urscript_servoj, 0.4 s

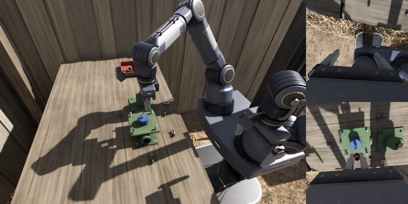R joints -12 32 20 82 -28 80 44, 477 -71 155, 0 0 -100, -9 -100 0, 17. L joints -32 -23 -6 127 -21 85 30, 220 220 173, 0 0 -100, 0 -100 0, 110. Torso joints 403. Base. Camera 607 440 641, -22 -72 -66, -96 29 0
servoj([-0.2107, 0.5636, 0.3519, 1.4335, -0.4905, 1.3880, 0.7673]) # right
rq_move(216) # right
servoj([-0.5551, -0.3981, -0.1107, 2.2179, -0.3584, 1.4874, 0.5169]) # left
rq_move(0) # left
set_torso([0.403])
set_base([0.000, 0.000, 0.0000])

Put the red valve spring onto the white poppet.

servoj([-0.2152, 0.6174, 0.3393, 1.3623, -0.5054, 1.3977, 0.7481]) # right
rq_move(238) # right
set_base([0.000, 0.000, 0.0001])
